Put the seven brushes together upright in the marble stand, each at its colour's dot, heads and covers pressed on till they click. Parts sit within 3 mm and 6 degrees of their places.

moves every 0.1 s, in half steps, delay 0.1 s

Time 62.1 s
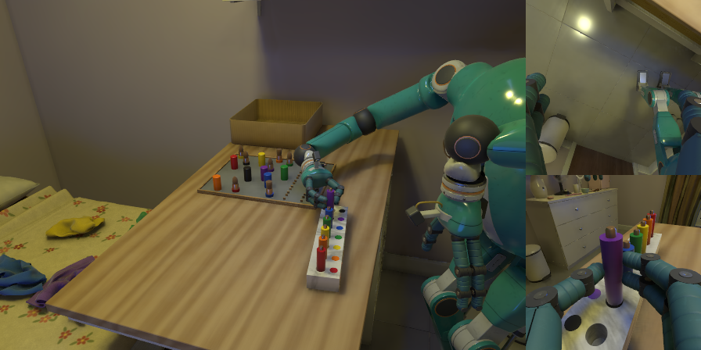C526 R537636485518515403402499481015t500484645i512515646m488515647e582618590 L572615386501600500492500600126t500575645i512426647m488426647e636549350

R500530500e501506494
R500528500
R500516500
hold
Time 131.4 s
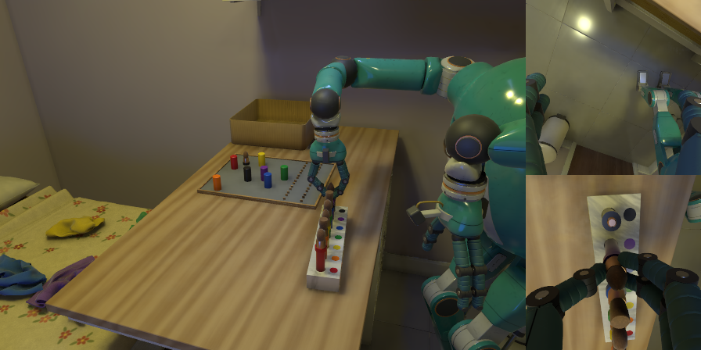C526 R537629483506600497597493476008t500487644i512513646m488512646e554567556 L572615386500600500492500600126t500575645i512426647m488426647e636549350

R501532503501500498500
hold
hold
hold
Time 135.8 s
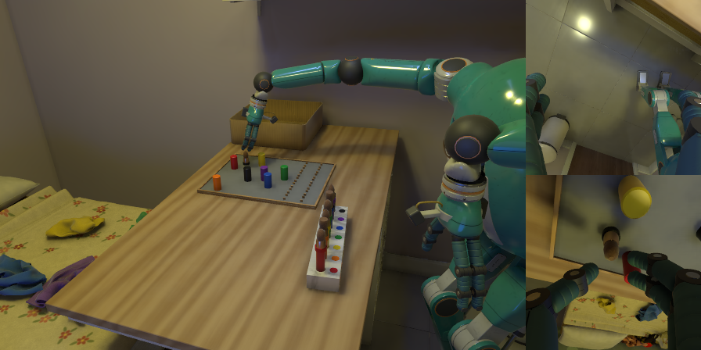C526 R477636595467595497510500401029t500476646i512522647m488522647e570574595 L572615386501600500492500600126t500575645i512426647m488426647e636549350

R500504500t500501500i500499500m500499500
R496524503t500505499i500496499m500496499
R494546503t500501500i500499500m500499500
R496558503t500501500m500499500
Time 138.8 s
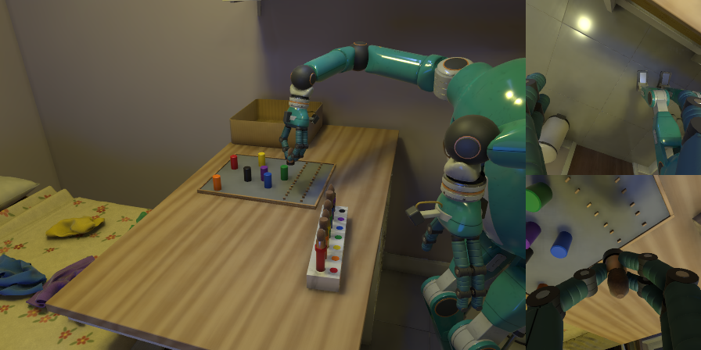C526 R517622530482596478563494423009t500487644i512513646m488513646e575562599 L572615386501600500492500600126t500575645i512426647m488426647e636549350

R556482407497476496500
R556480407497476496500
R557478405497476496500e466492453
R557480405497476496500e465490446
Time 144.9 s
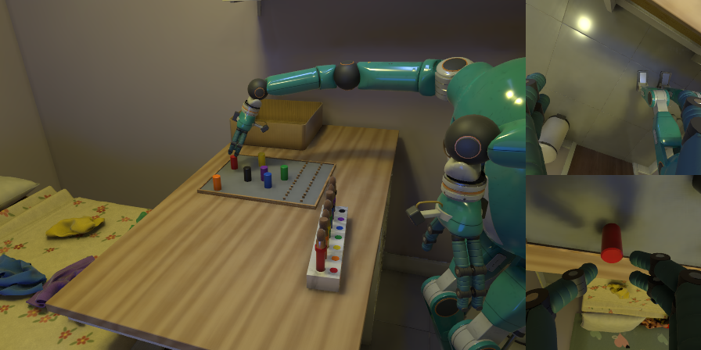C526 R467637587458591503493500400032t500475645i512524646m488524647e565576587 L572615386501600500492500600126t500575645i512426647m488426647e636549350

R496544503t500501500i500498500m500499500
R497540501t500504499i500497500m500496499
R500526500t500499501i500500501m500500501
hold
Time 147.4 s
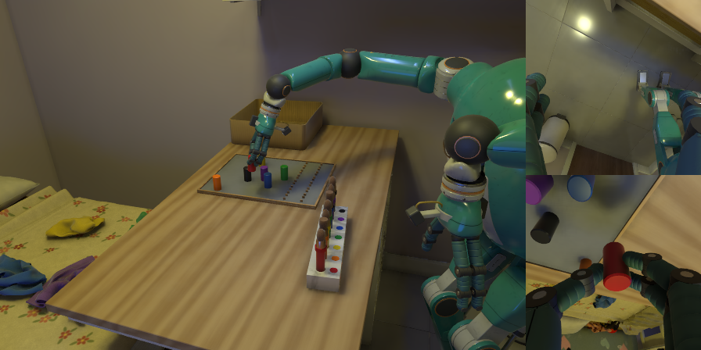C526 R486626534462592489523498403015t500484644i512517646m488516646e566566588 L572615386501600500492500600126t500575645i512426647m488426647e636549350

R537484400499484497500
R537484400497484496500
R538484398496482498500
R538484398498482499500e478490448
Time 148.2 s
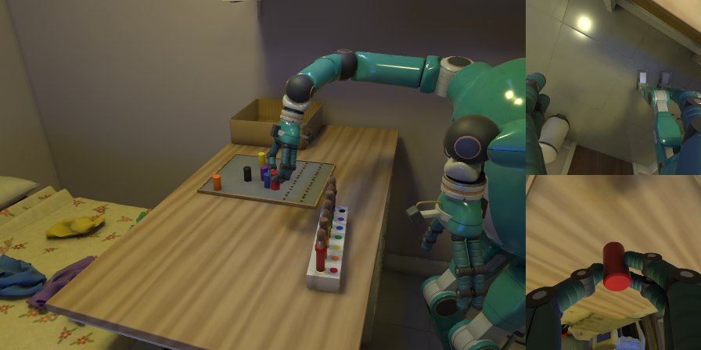C526 R503619490470593479547495412015t500484644i512517646m488516646e557564567 L572615386501600500492500600126t500575645i512426647m488426647e636550350

R537482400498484499500
R538484398498484499500
R538486398498482499500
R537484400498482499500
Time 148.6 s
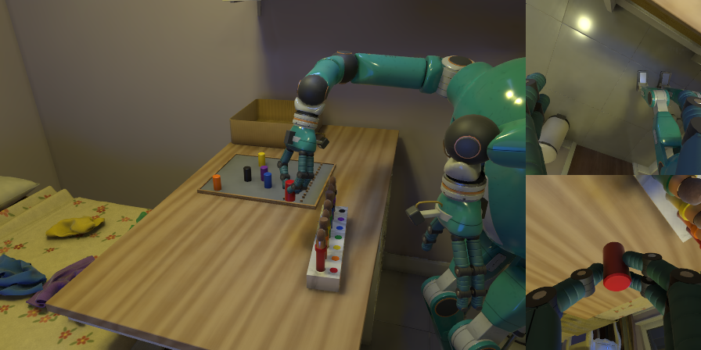C526 R512615467474593474558493419015t500484644i512517646m488516646e554563552 L572615386501600500492500600126t500575645i512426647m488426647e636549350

R540484399499484497500t500532481e504490416
R538484398499484497500e509486410
R538484398498484499500
R535486408496484498500
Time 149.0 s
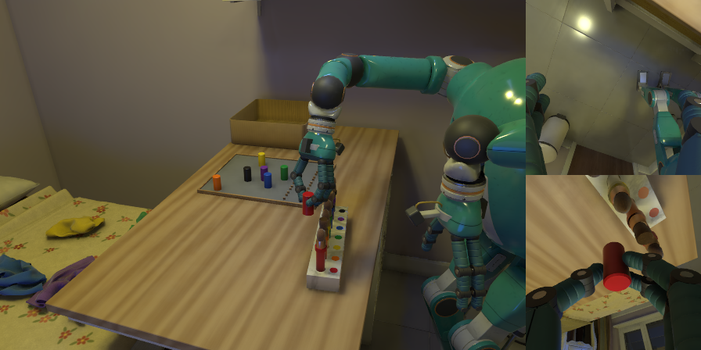C526 R521611442480593470569492428015t500484644i512517646m488516646e556561528 L572615386501600500492500600126t500575645i512426647m488426647e636549350

R524492442
R508498481
hold
hold
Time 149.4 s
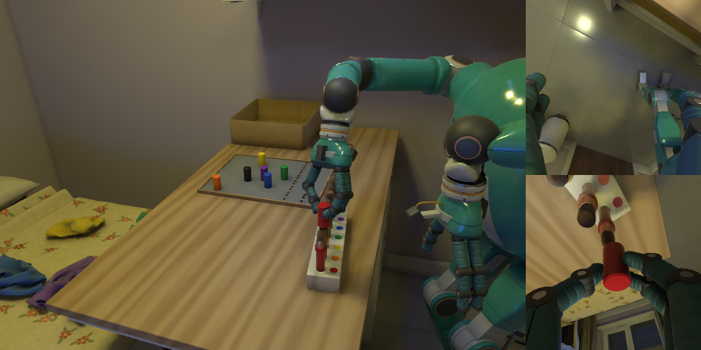C526 R525610432483593468573490432015t500484644i512517646m488516646e557561521 L572615386501600500492500600126t500575645i512426647m488426647e636549350

hold
hold
R496510498509498500500
R494524495514498499500
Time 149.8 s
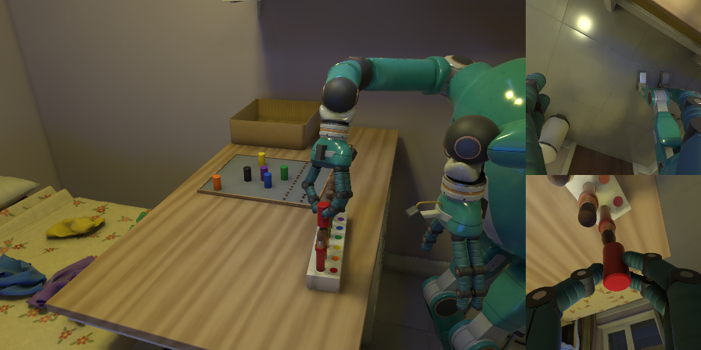C526 R525610432482593468573491432015t500484644i512517646m488516646e557561522 L572615386501600500492500600126t500575645i512426647m488426647e636549350

R497540494510500498500
R496550498
R497546501
R500536500
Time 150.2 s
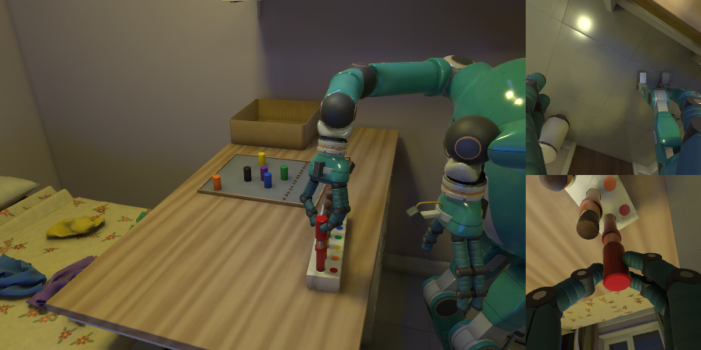C526 R524619431483595474573494432015t500484644i512517646m488516646e558564516 L572615386501600500492500600126t500575645i512426647m488426647e636549350

R502530501502500501500
R502528501
R500524500
R499532502
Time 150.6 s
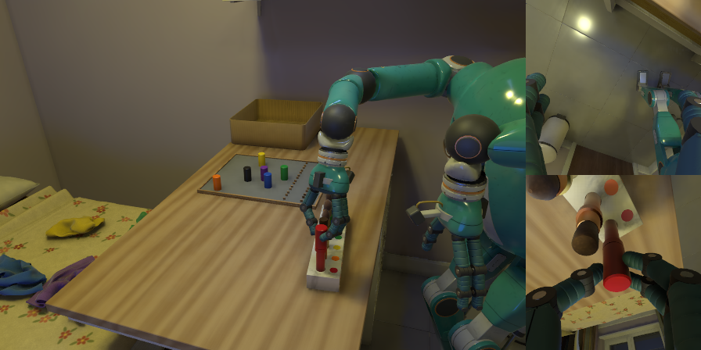C526 R524624431483595474573495432015t500484644i512517646m488516646e558568516 L572615386501600500492500600126t500575645i512426647m488426647e636549350

R499532502
Rt500533480i500472487m500473487
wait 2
R502522501t500525487i500478491m500479491
R500514500t500509497i500492498m500492498e502498496
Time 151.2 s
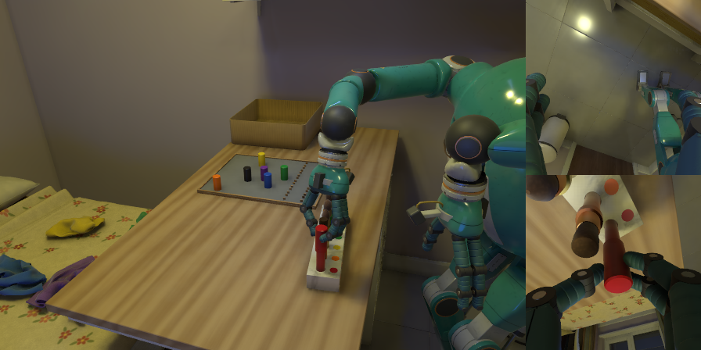C526 R524624431482595474573495432015t500485643i512517646m488517646e558569517 L572615386501600500492500600126t500575645i512426647m488426647e636549350

R500508500t500499500i500500501m500501500
R499502502t500498500i500501500m500501500
Rt500497500i500502500m500502500
Rt500497500i500503500m500503500
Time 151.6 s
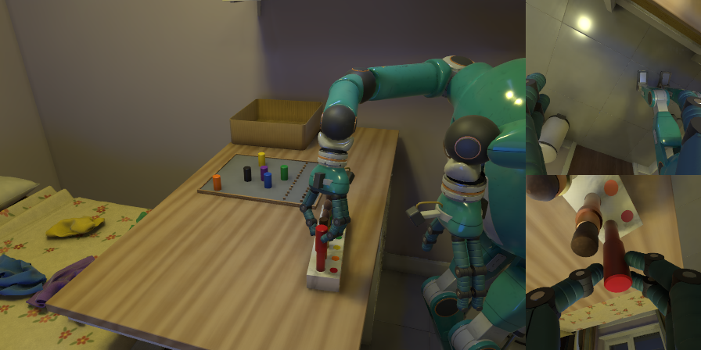C526 R524624431483595475573495432019t500483644i512519647m488519646e558567516 L572615386501600500492500600126t500575645i512426647m488426647e636550350

R500502500i500503500
hold
Rt500498501m500502500
Rt500497501i500501500
R498480504t500496501i500502500m500502500
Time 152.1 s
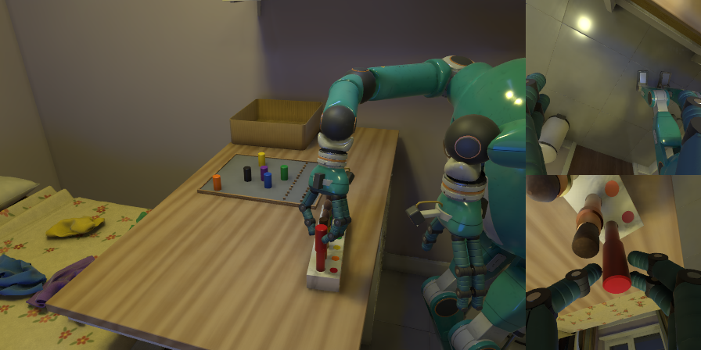C526 R524624431483595475573495432026t500480644i512522646m488522646e558567516 L572615386501600500492500600126t500575645i512426647m488426647e636549350

R494442511500502500500
R480440534499508502500t500498501
R460478567500516504500
R447512587499520506500t500499500e481496576
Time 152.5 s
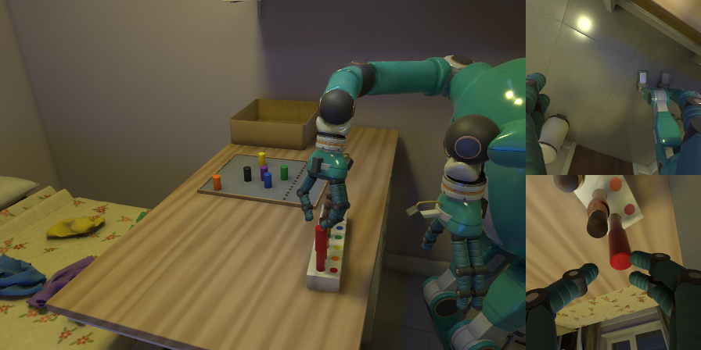C526 R522615435482595475571495430031t500476645i512524646m488524646e558563519 L572615386501600500492500600126t500575645i512426647m488426647e636549350

R443520595499520506500
R445518595500520504500
R446520594500522504500
R444520593499522506500
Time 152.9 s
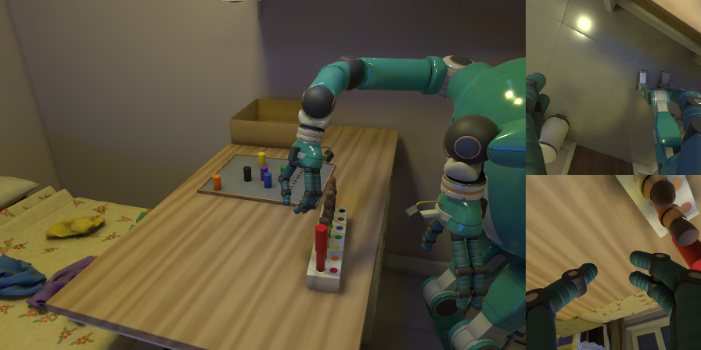C526 R510618455474594478560498420032t500475645i512524646m488524646e554563536 L572615386501600500492500600126t500575645i512426647m488426647e636549350

R443522595499522506500
R445520595499520506500e501506562
R446520594499520506500e504504556
R444520593499520506500e505508550
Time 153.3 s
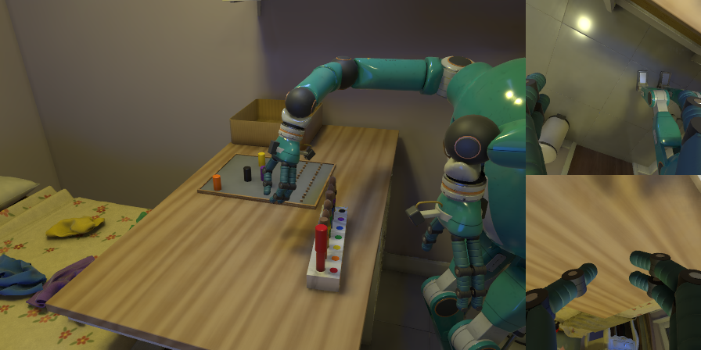C526 R498622475467592482546499411032t500475645i512524646m488524646e554566551 L572615386501600500492500600126t500575645i512426647m488426647e636549350

R444520593500522504500e507510547
R446520594500522504500e507510542
R446520594499520506500
R444518593499520506500
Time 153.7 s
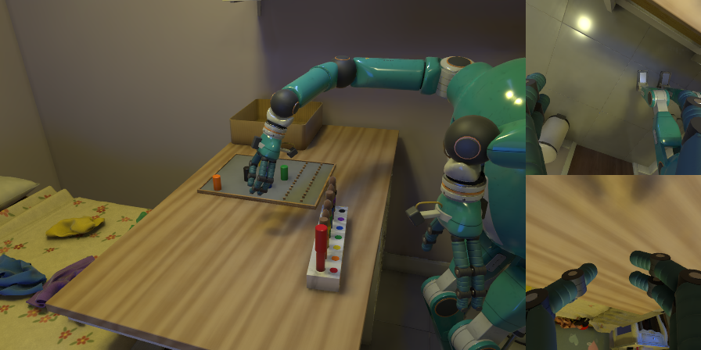C526 R486627496461591487532500405032t500475645i512524646m488524646e555568561 L572615386501600500492500600126t500575645i512426647m488426647e636549350

R445520595501522507500
R445518591501522507500
R446520594499520506500
R447520592499520506500e504512514
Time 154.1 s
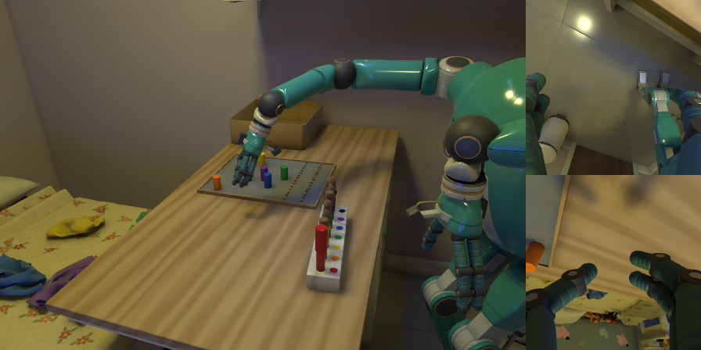C526 R473631516455589493516501401032t500475645i512524646m488524646e556571568 L572615386501600500492500600126t500575645i512426647m488426647e636549350

R446520594499522506500e501512503
R445518591499520506500e498518495
R445520591499520506500e495522484
R458518571500516504500
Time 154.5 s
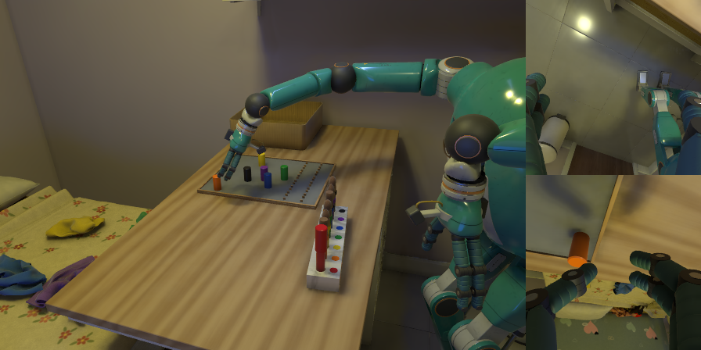C526 R461635537450587499501500400032t500475645i512524646m488524646e557574569 L572615386501600500492500600126t500575645i512426647m488426647e636549350

R480506534501508503500
hold
hold
hold
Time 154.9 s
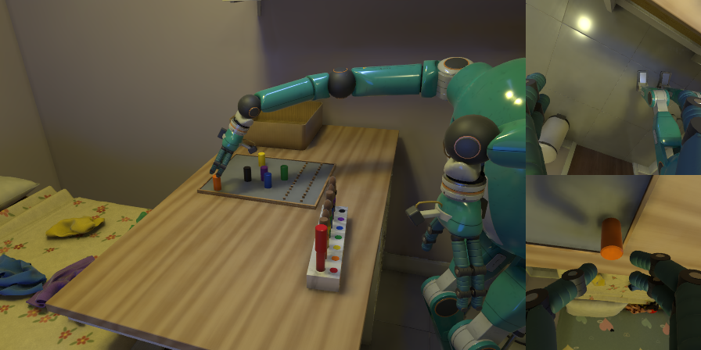C526 R455637546449586503494500400032t500475645i512524646m488524646e556577566 L572615386501600500492500600126t500575645i512426647m488426647e636549350

R498518504t500502500i500498500m500499500
R495534504t500507498i500494499m500494499
R497544501t500503500i500498500m500498500
R498540499t500508497i500493498m500493498
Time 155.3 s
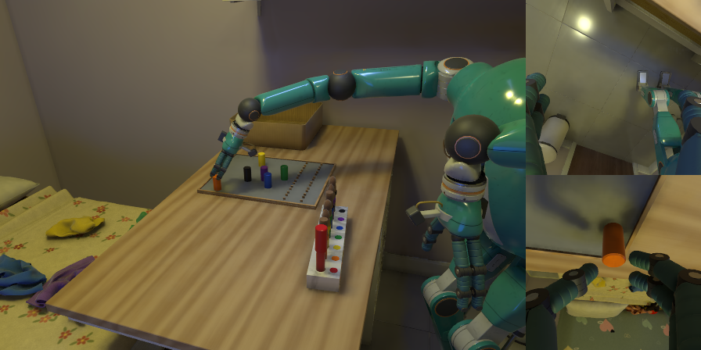C526 R455642547449586503493500400025t500479644i512521646m488521646e556581564 L572615386501600500492500600126t500575645i512426647m488426647e636549350

R500528500t500497501i500502500m500502500
Ri500502501m500502501
Rt500495502i500504501m500504501
Rt500498501i500502501m500502501
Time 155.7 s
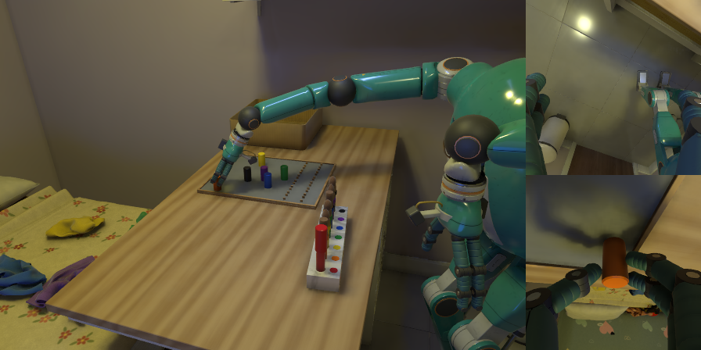C526 R455646547449586503494500400027t500478645i512521646m488521646e556583563 L572615386501600500492500600126t500575645i512426647m488426647e636549350

Rt500503500i500496500m500496500
R500502500t500510500m500490500
Rt500505500i500495500m500495500
Ri500495500
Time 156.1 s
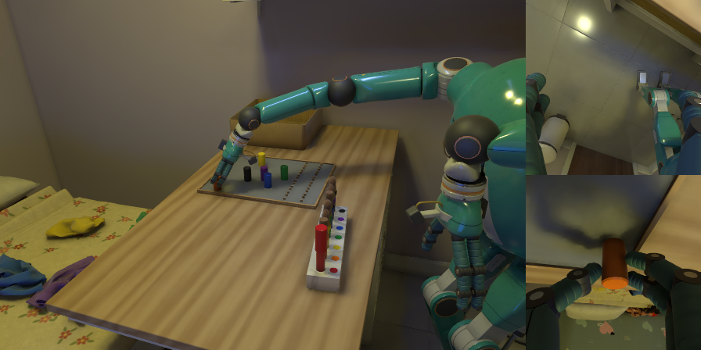C526 R455646547449586503494500400021t500481646i512519647m488518647e556583563 L572615386501600500492500600126t500575645i512426647m488426647e636549350

R500496500t500507498i500495499m500494498
R501464498t500522490i500485494m500483493
R505430491500498500500t500528486i500481492m500478491
R522426466500488500500t500526487i500481492
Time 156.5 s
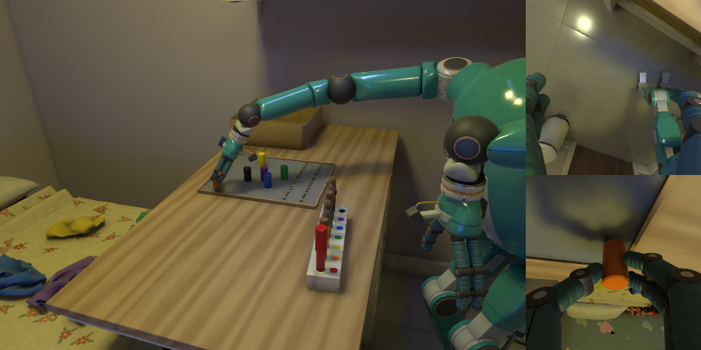C526 R455641546449586503494500400017t500483645i512517647m488517646e556581564 L572615386501600500492500600126t500575645i512426647m488426647e636549350

R542448441499480497500i500481492m500478491
R553464426499474497500i500480492e511466535
R555474416497470496500t500528485i500478490m500475489
R557478413498470495500t500531482i500475488m500473487
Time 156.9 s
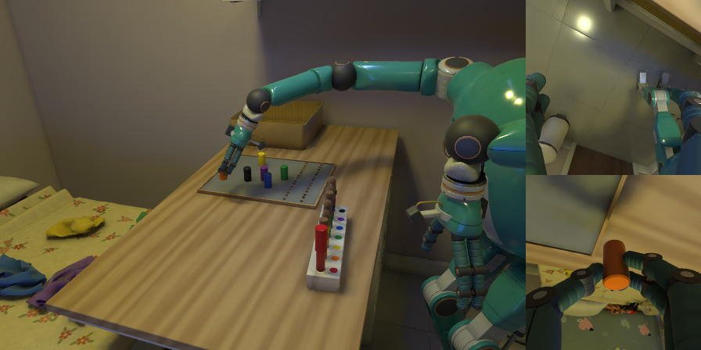C526 R464630533450586495510500400016t500484645i512517646m488517646e558573572 L572615386501600500492500600126t500575645i512426647m488426647e636549350

R560482412498470495500t500532481i500474487m500472487
R559480414497470496500
R557478413497470496500t500532481e498484495
R557478413500468496500t500527485i500478490m500476489e496482486
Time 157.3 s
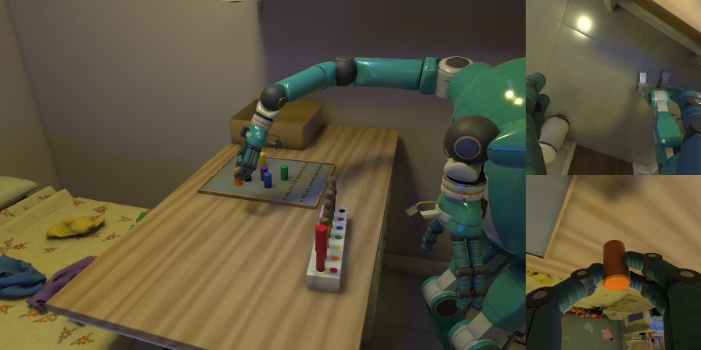C526 R478626514455588483532498405016t500484644i512517646m488517646e559570574 L572615386501600500492500600126t500575645i512426647m488426647e636549350

R557480413500468496500t500524488i500480492m500478491e494486481
R558480411498470495500
R557478413497470496500
R560480412497470496500
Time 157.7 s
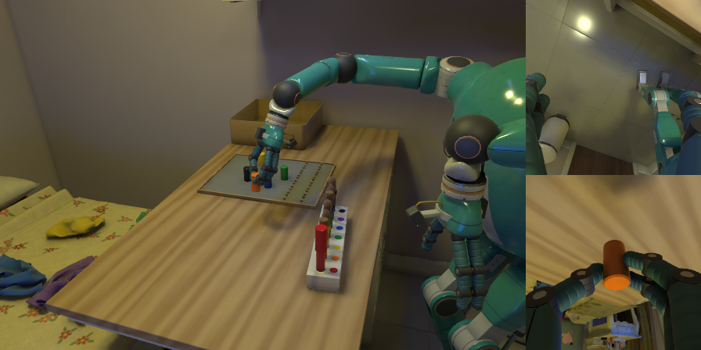C526 R491621494463589473553496415016t500484645i512517646m488517647e557567570 L572615386501600500492500600126t500575645i512426647m488426647e636549350

R557478413497470496500
R558480411498468495500
R559480414498470495500e490490454
R557478413497470496500e490490450
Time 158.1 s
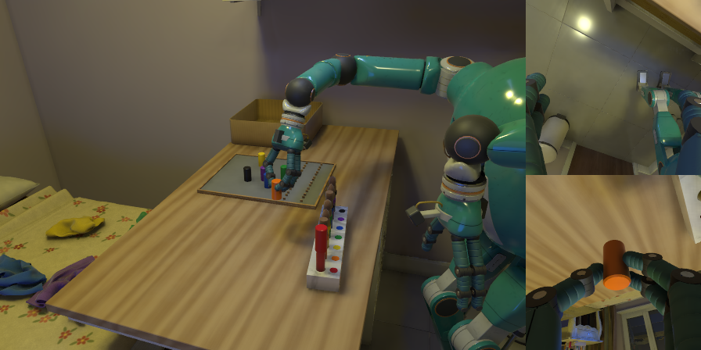C526 R504617475472589464571494430016t500484645i512517646m488517647e555566563 L572615386501600500492500600126t500575645i512426647m488426647e636549350

R558478411499470497500e492492446
R558480411500470496500e495492441
R559480414498470495500
R559480414497470496500
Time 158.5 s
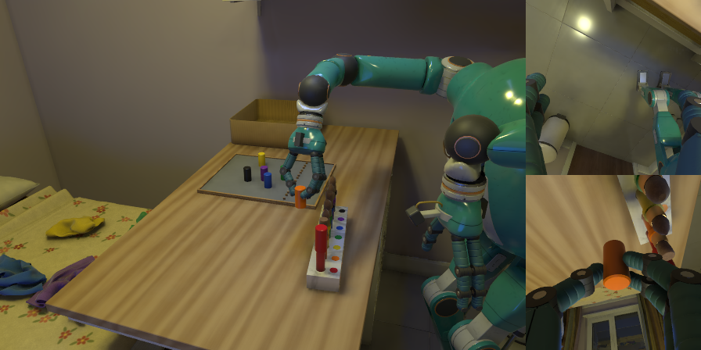C526 R517612456484590459584491447016t500484645i512517646m488517647e554564551 L572615386501600500492500600126t500575645i512426647m488426647e636550350

R555482418497472496500
R534488448499482497500
R511496483
hold
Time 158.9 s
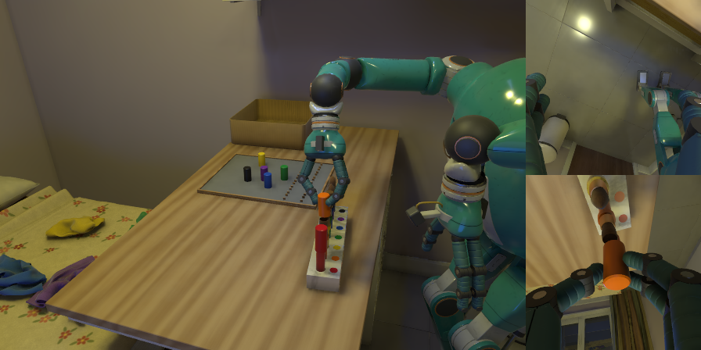C526 R527609442492590456592489462016t500484645i512517646m488517647e554564538 L572615386501600500492500600126t500575645i512426647m488426647e636549350

hold
hold
R500512500508500506500
R500526500514500512500
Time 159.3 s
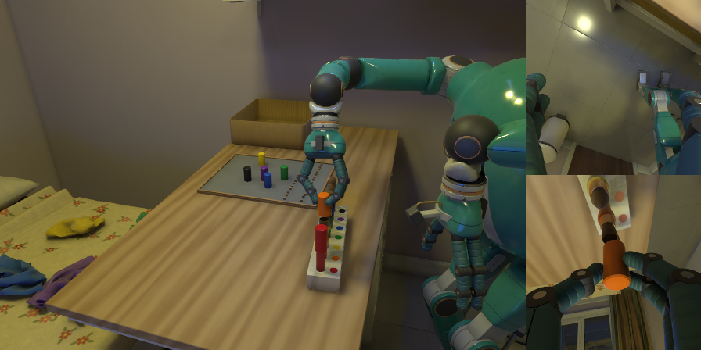C526 R526609442492590457592490462016t500484645i512517646m488517647e554564538 L572615386501600500492500600126t500575645i512426647m488426647e636549350

R503540499511500508500
R502550501e498516495
R499546502e498518499
R498536499e499516502
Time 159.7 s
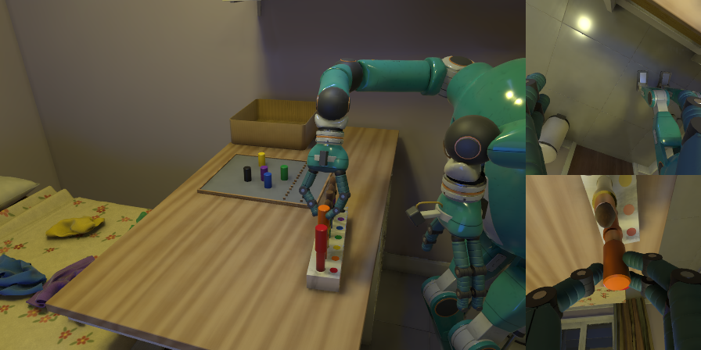C526 R527619442488592463592497461016t500484645i512517646m488517647e554565535 L572615386501600500492500600126t500575645i512426647m488426647e636549350

R500530500
R500530500
R500524500
R499532502t500527486i500477489m500475489
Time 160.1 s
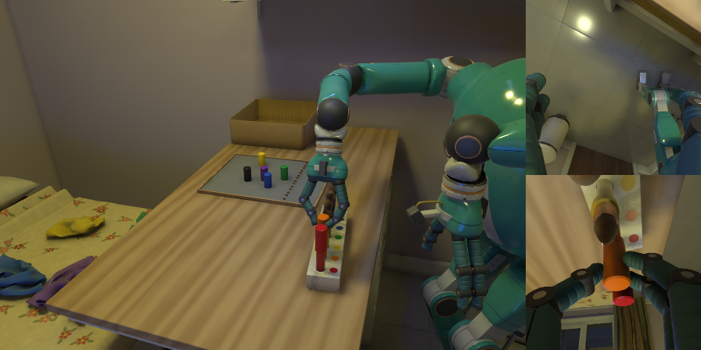C526 R527623442487591462592497461016t500484644i512517646m488517646e554568536 L572615386500600500492500600126t500575645i512426647m488426647e636549350

R499532502t500531482i500475488m500473487
Rt500534479i500473487m500471486
hold
Rt500533480
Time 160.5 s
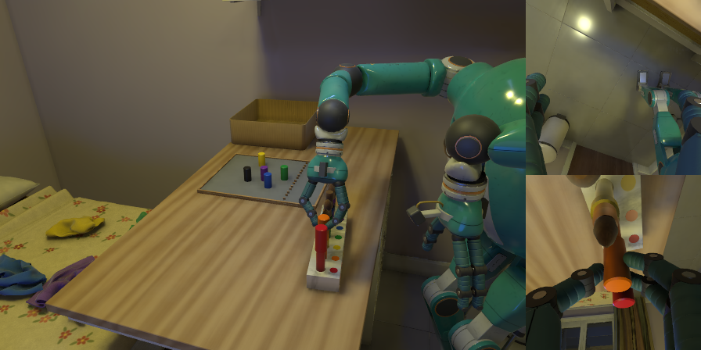C526 R527624442487591461592497461015t500485644i512518646m488517646e554569536 L572615386501600500492500600126t500575645i512426647m488426647e636549350

Rt500526487i500478492m500477491
R499520502t500509497i500492498m500492498
R499514502t500499500i500501500m500501500
R499508502t500498500i500502500m500502500
R499502502t500497500i500503500m500502500
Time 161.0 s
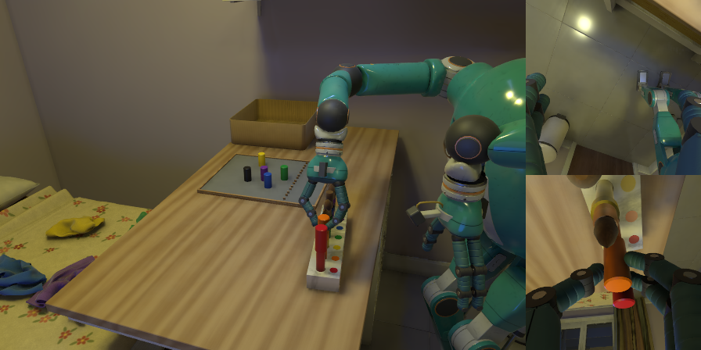C526 R527624442487592462592497461018t500484644i512519646m488518647e554569536 L572615386501600500492500600126t500575645i512426647m488426647e636550350

R500496500t500497500i500503500m500503500
Rt500497500
Rm500503500
Rt500497501
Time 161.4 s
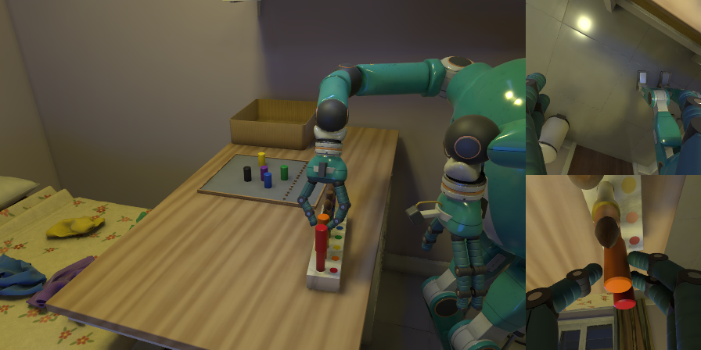C526 R526624442488592463592497461025t500480644i512522646m488521647e554568536 L572615386501600500492500600126t500575645i512426647m488426647e636550350

R500494500t500496501i500501501m500502500
R499462506
R497432519
R488448553503500499500e500468543
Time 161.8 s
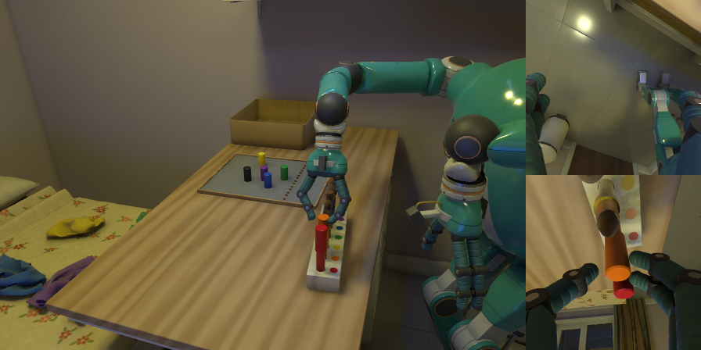C526 R526618443487592463592497461031t500476645i512524647m488524647e554567536 L572615386501600500492500600126t500575645i512426647m488426647e636550350

R479482586506500497500e500482568
R473500603506500497500e501498580
R474502606506500497500e505500580
R475502607506500497500e509498577
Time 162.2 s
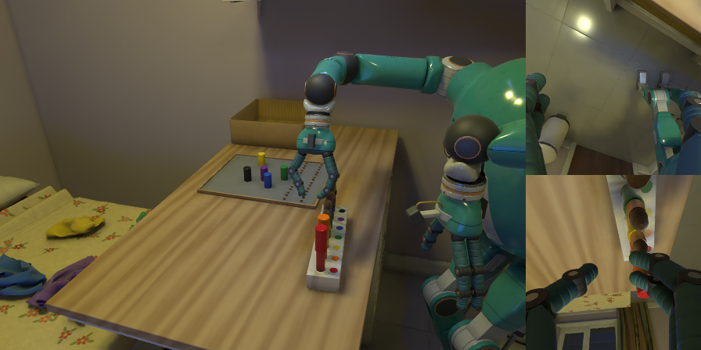C526 R522614462488593466592497461031t500476645i512524647m488524647e554562549 L572615386501600500492500600126t500575645i512426647m488426647e636550350

R476502605506500497500e513498575
R475508602508500497500e516502569
R475508604508500497500e519500567
R475510602506500497500
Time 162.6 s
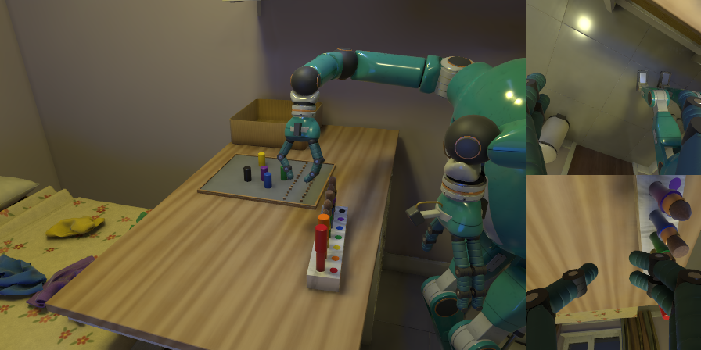C526 R516615485490595471592498461031t500476645i512524647m488524647e556562566 L572615386501600500492500600126t500575645i512426647m488426647e636550350

R475514602506500497500
R474516601505500498500
R475516602507500499500
R475516602508500497500e522498543
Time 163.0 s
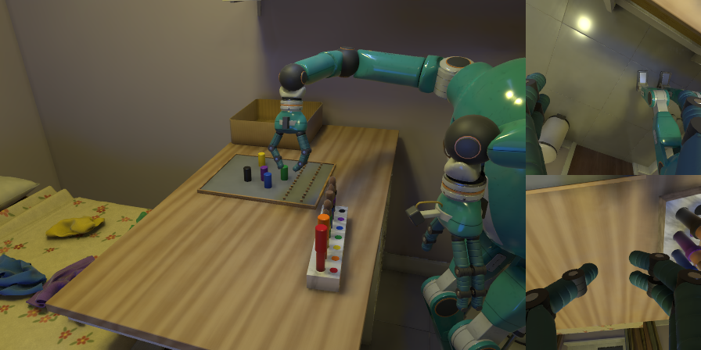C526 R510618510492597476592498461031t500476645i512524647m488524647e562564582 L572615386501600500492500600126t500575645i512426647m488426647e636549350

R475516602506500497500e522496539
R475516602505502498500
R475518602507502499500
R475520602508500497500
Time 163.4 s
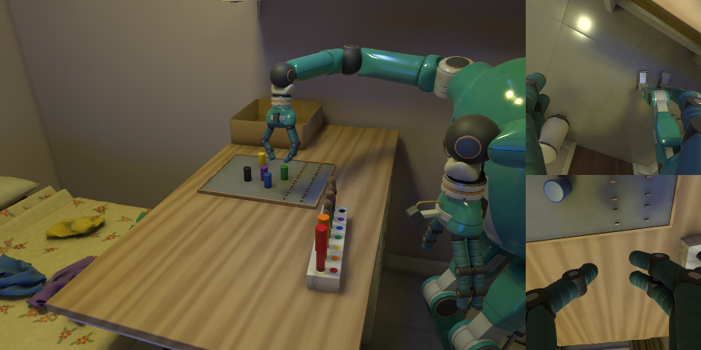C526 R505621530493598480592498460031t500476645i512524647m488524647e566564588 L572615386501600500492500600126t500575645i512426647m488426647e636549350

R475518602506500497500
R475522602505500498500e514506521
R476526601507500499500e510504515
R476528601507500499500e506508510
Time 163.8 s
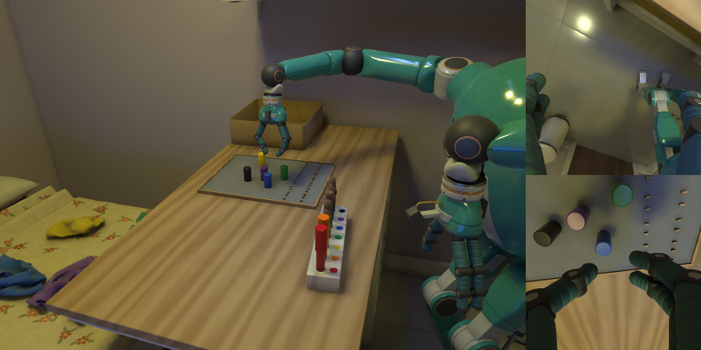C526 R500626553495599485592499460031t500476645i512524647m488524647e570566593 L572615386501600500492500600126t500575645i512426647m488426647e636549350

R476528598505500498500
R477532599506502497500
R477528599507502499500
R477530599507500499500
